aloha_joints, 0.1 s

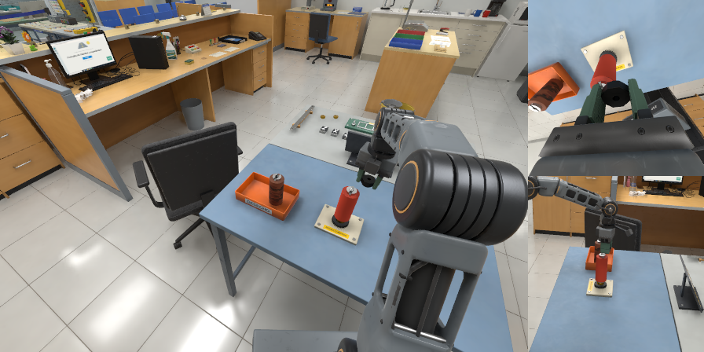R joints 16 23 87 0 70 -158, 526 -135 227, 0 0 -100, -62 -79 0, 38. Torso joints 479. Base. Camera 23 168 694, 74 1 -67, 2 -100 0
[0.284, 0.403, 1.519, 0.002, 1.217, -2.762, 0.40, 0.479, 0.000, 0.000, 0.000]

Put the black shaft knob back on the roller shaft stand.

[0.228, 0.388, 1.550, 0.011, 1.203, -2.875, 0.00, 0.479, 0.000, 0.000, 0.000]
